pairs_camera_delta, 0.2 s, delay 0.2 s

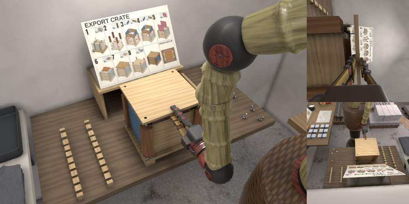R 80 36 935, -43 -62 66, -1 -72 -69, 12. Base. Camera 917, -3 -74 -67

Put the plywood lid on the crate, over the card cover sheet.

position x=+1 y=+8 z=+6 rotation rx=+0.8 ry=-0.2 rz=+0.3 grip=-12 | base forward=+0 left=+0 turn_left=+0.0
